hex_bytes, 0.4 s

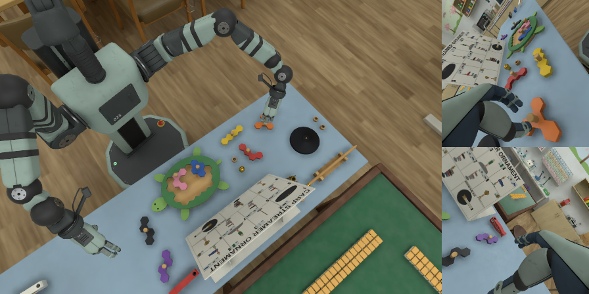R -340 839 36, 0 100 0, 73 0 -68, 81, tips 13 -11 103, 20 89 104, 5 90 105, -8 33 56. L 195 1016 538, 1 100 -1, 35 0 94, 26, tips 12 -20 105, 20 -59 105, 6 -59 105, -8 -34 56. Base. Camera 1797, 0 93 37, 100 0 0

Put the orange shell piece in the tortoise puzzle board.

80080080080080080000080080080080080080080080080080080080080E7FD8DB800800800AD1800800800800800800800800800800800800800800800
